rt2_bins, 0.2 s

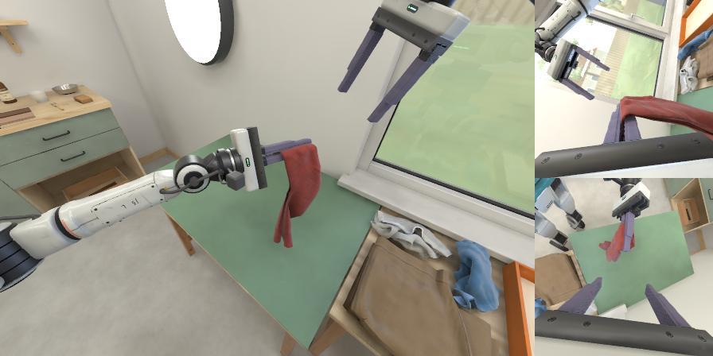R 577 -198 482, 15 29 -95, 90 36 25, 100. L 549 -88 387, 42 -91 -1, -38 -17 -91, 4. Base. Head 0 41. Camera 154 0 629, 75 0 -66, 0 -100 0

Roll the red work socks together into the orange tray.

0 128 128 128 128 128 128 56 127 126 130 119 139 128 254 128 128 128 128 128
